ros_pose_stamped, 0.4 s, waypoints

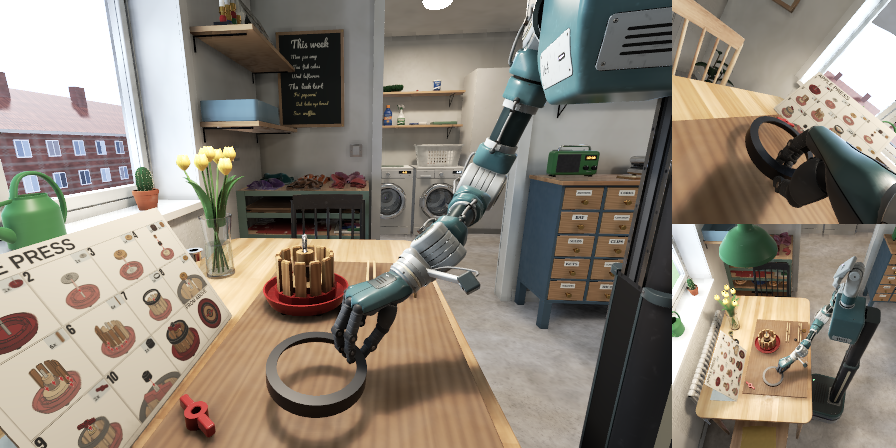R 367 174 811, 26 22 -94, 71 62 34, 9, tips 14 34 124, 23 58 126, 7 59 126, -10 40 60, -21 40 54. Base. Camera 254 612 1136, 31 -92 -24, -95 -31 -1
pose: {position: {x: 0.3675, y: 0.1742, z: 0.8113}, orientation: {x: 0.409, y: 0.896, z: 0.157, w: 0.071}}
gripper: {position: 0.0091}
thumb: {thumb_x: 0.0139, thumb_y: 0.0344, thumb_z: 0.1236}
index: {index_x: 0.0234, index_y: 0.0577, index_z: 0.1258}
middle: {middle_x: 0.0066, middle_y: 0.0592, middle_z: 0.1255}
ring: {ring_x: -0.0097, ring_y: 0.0400, ring_z: 0.0601}
little: {little_x: -0.0212, little_y: 0.0401, little_z: 0.0544}
base: {forward: 0.0000, left: 0.0000, turn_left: 0.000}

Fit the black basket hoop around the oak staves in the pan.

pose: {position: {x: 0.3886, y: 0.1339, z: 0.8763}, orientation: {x: 0.406, y: 0.897, z: 0.159, w: 0.070}}
gripper: {position: 0.0000}
thumb: {thumb_x: 0.0168, thumb_y: 0.0478, thumb_z: 0.1192}
index: {index_x: 0.0220, index_y: 0.0493, index_z: 0.1229}
middle: {middle_x: 0.0062, middle_y: 0.0520, middle_z: 0.1216}
ring: {ring_x: -0.0097, ring_y: 0.0414, ring_z: 0.0569}
little: {little_x: -0.0212, little_y: 0.0411, little_z: 0.0527}
